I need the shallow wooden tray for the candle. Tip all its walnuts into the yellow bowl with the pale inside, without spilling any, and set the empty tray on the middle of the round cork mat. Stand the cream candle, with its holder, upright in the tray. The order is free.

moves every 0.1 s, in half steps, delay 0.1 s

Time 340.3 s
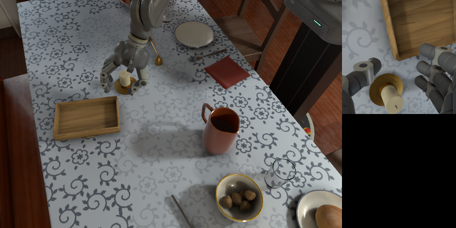C557 R460674398464590474407467514059t500458676i530540678m500540678r470541678e547552464

R505488561471518483500e509530613
R504490562471518483500e513546622
R506490563471516485500e520560628
R507492561470516487500e528564621
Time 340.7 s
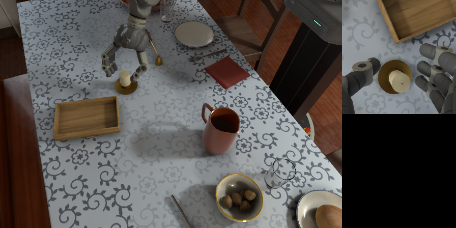C557 R461671411470586459407484532059t500457676i530540678m500540678r470541678e550560490

R505492559470518489500e534566610
R504494554471516491500e538566597
R504496544477512495500e532560575
R504498530484508496500e525544551
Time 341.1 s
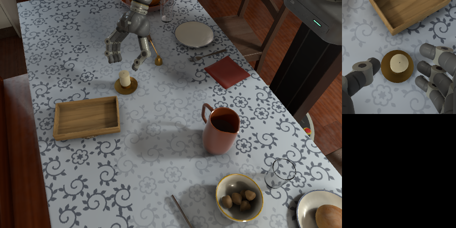C557 R462669423470578446411497545059t500457676i530540678m500540678r470541678e557573510

R503498515492504498500e513524525
hold
hold
hold
R496510491503508497500t500502500i500499500m500499500r500499500
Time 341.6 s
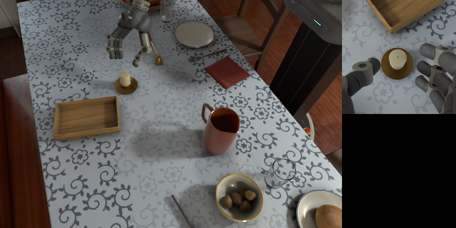C557 R462669425470577443412500547059t500457676i530540678m500540678r470541678e559576513

R494520482505516495500t500507499i500497500m500497500r500497500
R490530471510520494500t500502500i500499500m500499500r500499500
R489538469510522494500t500508499i500495500m500496500r500495500
R490546479507516497500t500499501i500499500m500499500r500499500
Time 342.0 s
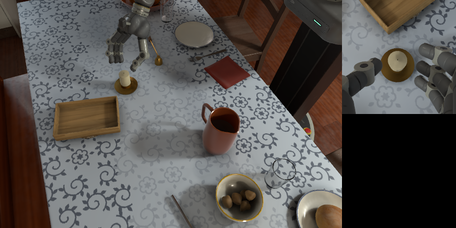C557 R461674420467580451418501557054t500461675i530539678m500539678r470539678e553569502

R497552493504508499500
R500548500m500501500
R500536500t500498500
R500520500
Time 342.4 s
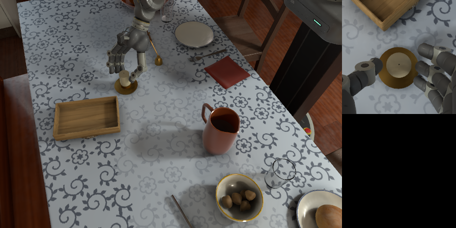C557 R460685419465582455421500562053t500461676i530537678m500538678r470538678e550573498

R502506500
hold
Rt500504500i500496500m500496500r500496500
Rt500512500i500488500m500488500r500488500
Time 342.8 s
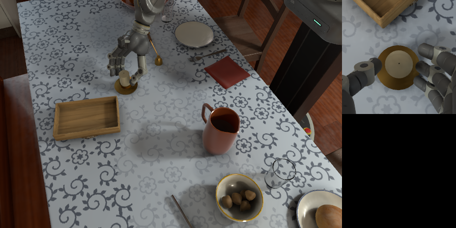C557 R460686419465582455421500562055t500460676i530537678m500538678r470538678e550573497

Rt500512500i500488500r500488500
Rt500508500i500494500m500493500r500493500
Rt500505498i500498499m500498499r500498499
Rt500513495i500495498m500493498r500496498
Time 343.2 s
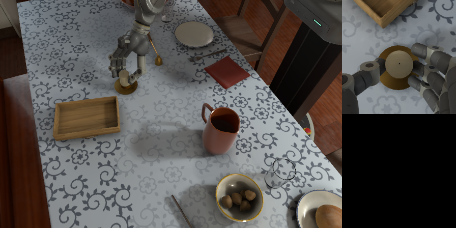C557 R460686419465582455421500562037t500469676i530527678m500529678r470527678e550573497

Rt500521492i500491497m500488496r500491497
Rt500521492i500491497m500487496
Rt500520493i500492498m500483495r500492498
Rm500479495
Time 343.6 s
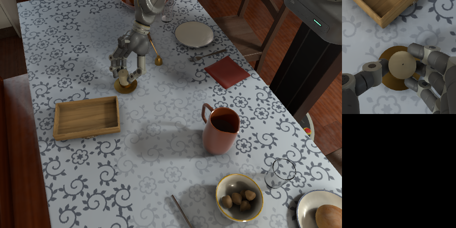C557 R460686419465582455421500562034t500475674i530521676m500532678r470520675e550573497

Ri500493498m500478494r500495499
hold
hold
R498478500
R497454495500502500500e507464495
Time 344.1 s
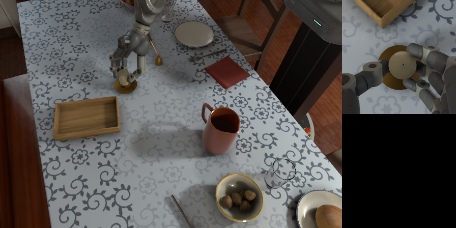C557 R460686419465582455421500562033t500475674i530520676m500531678r470518675e550572497

R488434481500504500500e503450478
R478428462500508500500
R461442444500514500500t500517494r500498499
R452464430500516500500
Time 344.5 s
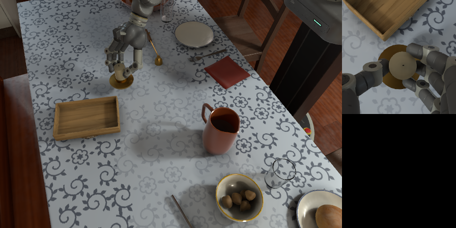C557 R456672413462582457424500566033t500475674i530520676m500531678r470518675e549561488

R448482421500518500500
R447494418500520502500
R447498418500520502500
R447498418500520502500
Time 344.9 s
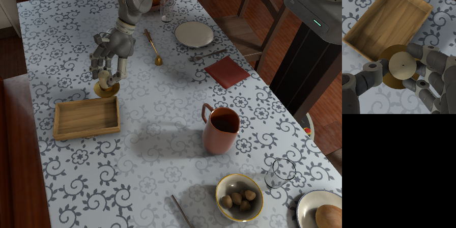C557 R444669396457582462434501575033t500475674i530519676m500531678r470518675e543562467

R446498420502520502500
R451496427502518502500
R462498442500514502500
R474498461500510502500
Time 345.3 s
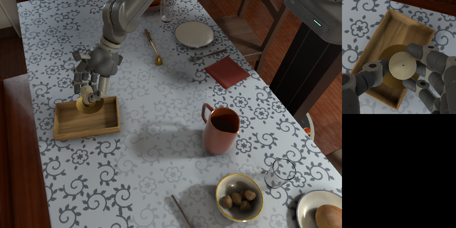C557 R433669379453582468445500584033t500475674i530519676m500531678r470518675e541570448

R486498482
hold
hold
R500498500
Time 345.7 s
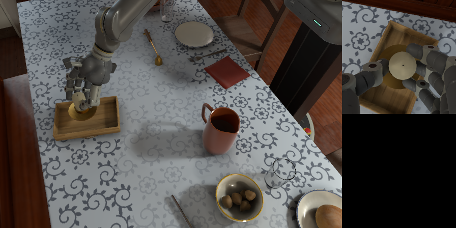C557 R431669375451582470448500585033t500475674i530519676m500531678r470518675e541572444

R500502500
R500518500t500516495i500495499
R500536500
R502546500
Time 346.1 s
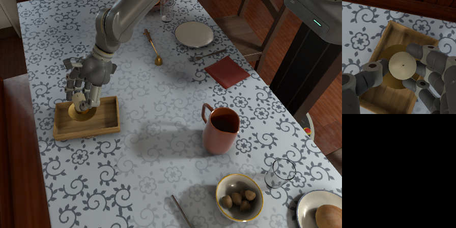C557 R430672375451582470448500585033t500474674i530519676m500531678r470518675e540575444

R502546500
R500536500t500516495i500496499m500480494
R500524502t500515495r500499500
R500510502
